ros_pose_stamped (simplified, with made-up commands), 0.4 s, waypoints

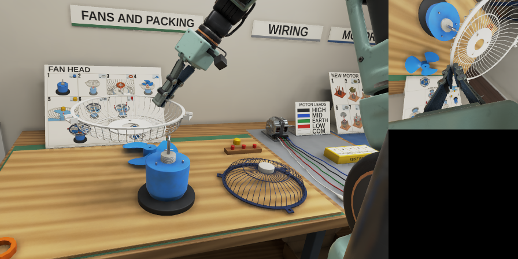R 544 254 255, 2 56 -83, -79 52 33, 6. Base. Camera -163 246 447, 93 -11 -36, -9 -99 7
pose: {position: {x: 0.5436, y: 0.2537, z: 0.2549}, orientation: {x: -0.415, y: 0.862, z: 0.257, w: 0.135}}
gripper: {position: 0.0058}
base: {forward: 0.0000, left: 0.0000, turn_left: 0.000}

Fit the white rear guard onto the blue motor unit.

pose: {position: {x: 0.5607, y: 0.1719, z: 0.2363}, orientation: {x: -0.419, y: 0.859, z: 0.264, w: 0.130}}
gripper: {position: 0.0003}
base: {forward: 0.0000, left: 0.0002, turn_left: 0.000}
